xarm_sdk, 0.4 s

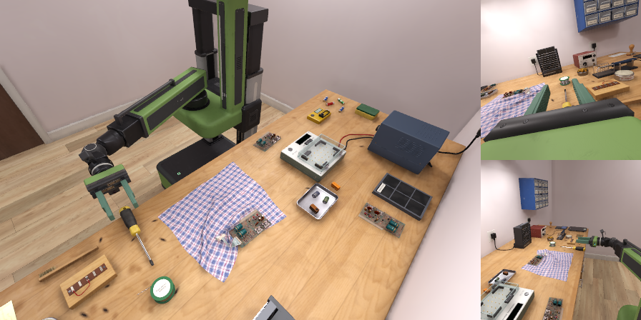R 620 454 91, 11 99 -6, 99 -11 0, 54. Camera 654 931 646, -51 -49 -70, -71 70 3
arm.set_servo_cartesian([620.3, 454.3, 90.9, -177.8, -86.7, 81.6])
arm.set_gripper_position(415)

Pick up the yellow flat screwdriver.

arm.set_servo_cartesian([620.1, 454.4, 57.8, -177.7, -86.4, 81.6])
